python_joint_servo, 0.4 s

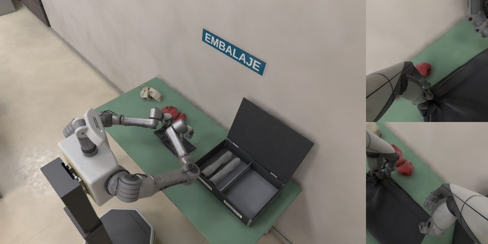R joints 58 22 -64 86 35 -76 62, 699 14 105, -14 -2 -99, 98 17 -14, 41, tips 14 22 134, 25 80 135, 6 79 136, -11 80 131. L joints 38 37 -50 90 22 -64 55, 723 212 48, 0 0 -100, -100 1 0, 0, tips 17 -42 135, 24 -55 136, 6 -56 137, -11 -51 132. Torso joints 792. Base. Camera -154 -811 1603, 47 47 -75, 72 -69 2
right.servo_j([1.012, 0.378, -1.121, 1.495, 0.614, -1.334, 1.090])
right.gripper.move(0.041)
right.move_thumb(0.014, 0.022, 0.134)
right.move_index(0.025, 0.080, 0.135)
right.move_middle(0.006, 0.079, 0.136)
right.move_ring(-0.011, 0.080, 0.131)
left.servo_j([0.668, 0.639, -0.873, 1.564, 0.392, -1.125, 0.958])
left.gripper.move(0.000)
left.move_thumb(0.017, -0.042, 0.135)
left.move_index(0.024, -0.055, 0.136)
left.move_middle(0.006, -0.056, 0.137)
left.move_ring(-0.011, -0.051, 0.132)
torso.move(0.792)
base.move(0.000, 0.000, 0.000)

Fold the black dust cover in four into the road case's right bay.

right.servo_j([1.012, 0.377, -1.121, 1.495, 0.614, -1.334, 1.090])
right.move_index(0.025, 0.079, 0.135)
left.servo_j([0.673, 0.663, -0.855, 1.633, 0.412, -1.183, 0.960])
left.move_thumb(0.021, -0.074, 0.121)
left.move_index(0.021, -0.037, 0.128)
left.move_middle(0.006, -0.043, 0.131)
left.move_ring(-0.011, -0.052, 0.131)
